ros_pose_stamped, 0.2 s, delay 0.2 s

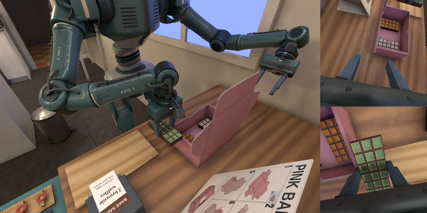R 411 -145 127, -2 -2 -100, -5 -100 2, 56. L 566 227 210, -4 -64 -77, -100 6 1, 58. Base. Camera 695 -396 514, -62 51 -60, 65 76 -3
right_pose: {position: {x: 0.4113, y: -0.1451, z: 0.1270}, orientation: {x: 1.000, y: -0.026, z: -0.008, w: 0.010}}
right_gripper: {position: 0.0556}
left_pose: {position: {x: 0.5665, y: 0.2273, z: 0.2096}, orientation: {x: 0.646, y: -0.682, z: 0.233, w: 0.250}}
left_gripper: {position: 0.0575}
base: {forward: 0.0000, left: 0.0000, turn_left: 0.000}

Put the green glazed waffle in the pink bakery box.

right_pose: {position: {x: 0.4498, y: -0.0587, z: 0.1259}, orientation: {x: 1.000, y: -0.026, z: -0.006, w: 0.009}}
right_gripper: {position: 0.0547}
left_pose: {position: {x: 0.5665, y: 0.2274, z: 0.2096}, orientation: {x: 0.646, y: -0.682, z: 0.233, w: 0.250}}
base: {forward: -0.0001, left: 0.0000, turn_left: 0.000}
